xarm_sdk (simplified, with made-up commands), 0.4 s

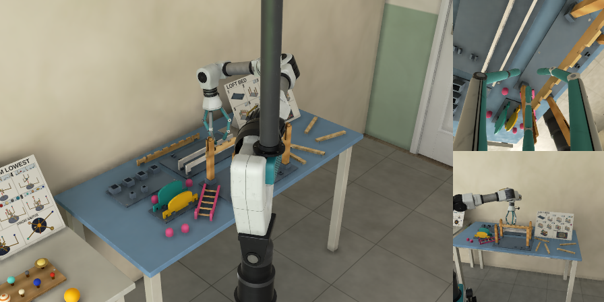R 316 -680 151, -14 6 -99, -87 47 16, 44, tips 0 -28 199, 25 15 200, -25 14 200. Base. Camera -217 1227 1296, 21 -83 -52, -97 -25 0
arm.set_servo_cartesian([315.5, -679.7, 151.2, 171.0, -0.7, -118.6])
arm.set_gripper_position(216)
arm.move_thumb(0.0, -28.1, 199.3)
arm.move_index(24.8, 14.5, 199.7)
arm.move_middle(-25.1, 14.3, 199.6)
base.move(0.0, 0.0, 0.0)

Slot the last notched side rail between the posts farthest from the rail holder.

arm.set_servo_cartesian([315.8, -680.5, 150.7, 171.0, -0.7, -118.6])
arm.set_gripper_position(218)
arm.move_thumb(0.0, -28.3, 199.4)
arm.move_index(24.9, 14.5, 199.6)
arm.move_middle(-24.9, 14.3, 199.7)
base.move(6.5, -64.2, 0.0)
